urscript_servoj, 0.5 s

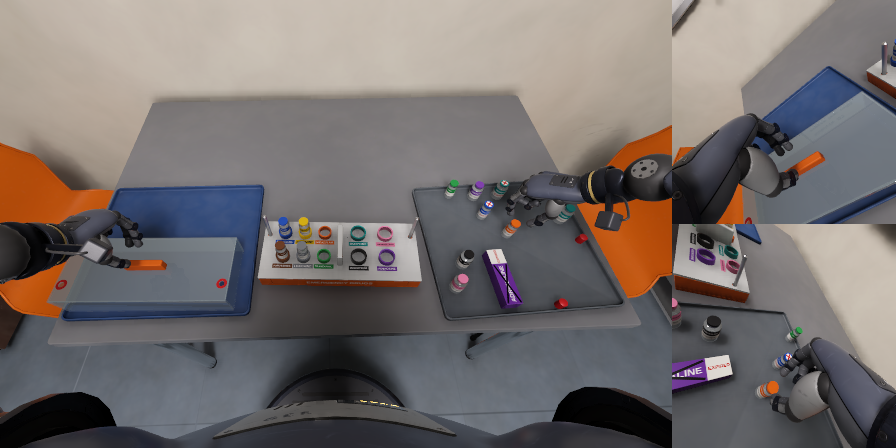R joints 79 76 -107 89 124 -35 -60, 491 -408 812, 0 0 -100, 66 75 0, 16, tips 15 25 124, 15 69 125, 6 43 74, -10 40 66, -22 39 59. L joints 24 99 -57 132 34 -38 67, 385 379 865, 0 0 -100, -100 0 0, 26, tips 15 -26 124, 24 -67 125, 7 -67 126, -10 -40 66, -21 -39 60. Torso joints 680. Base. Head -1 58. Camera 119 -1 1377, 53 0 -85, -1 -100 0
servoj([1.3709, 1.3331, -1.8713, 1.5547, 2.1567, -0.6169, -1.0401]) # right
rq_move(214) # right
set_thumb([0.015, 0.025, 0.124]) # right
set_index([0.015, 0.069, 0.125]) # right
set_middle([0.006, 0.043, 0.074]) # right
set_ring([-0.010, 0.040, 0.066]) # right
set_little([-0.022, 0.039, 0.059]) # right
servoj([0.4226, 1.7295, -0.9940, 2.3097, 0.5873, -0.6594, 1.1773]) # left
rq_move(186) # left
set_thumb([0.015, -0.026, 0.124]) # left
set_index([0.024, -0.067, 0.125]) # left
set_middle([0.007, -0.067, 0.126]) # left
set_ring([-0.010, -0.040, 0.066]) # left
set_little([-0.021, -0.039, 0.060]) # left
set_torso([0.680])
set_base([0.000, 0.000, 0.0000])
set_head([-0.0093, 1.0082])

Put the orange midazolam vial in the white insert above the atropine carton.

servoj([1.2949, 1.2986, -1.8579, 1.5089, 2.2100, -0.5714, -1.1129]) # right
rq_move(212) # right
set_middle([0.006, 0.044, 0.074]) # right
set_little([-0.021, 0.038, 0.059]) # right
servoj([0.4225, 1.7300, -0.9946, 2.3099, 0.5865, -0.6587, 1.1781]) # left
set_thumb([0.015, -0.026, 0.125]) # left
set_base([0.000, 0.000, 0.0004])
set_head([-0.0109, 1.0079])
